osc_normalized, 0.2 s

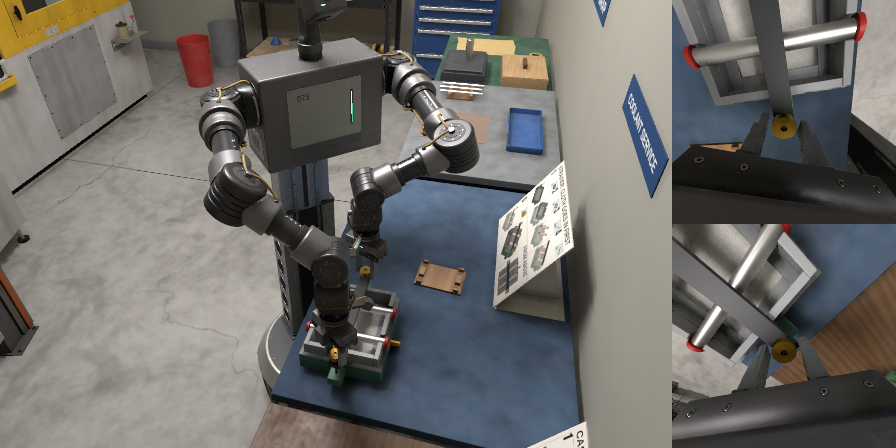R 595 -209 966, 0 0 -100, 98 22 1, 41. L 377 -8 966, 0 0 -100, -90 -43 0, 40. Base. Camera 1289 -518 1954, -71 33 -62, 44 90 -3

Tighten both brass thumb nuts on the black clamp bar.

[0.000, -0.001, -0.002, 0.005, -0.004, 0.329, 0.26, 0.003, 0.001, -0.001, 0.000, -0.002, 0.332, 0.27, 0.000, 0.000, 0.000]
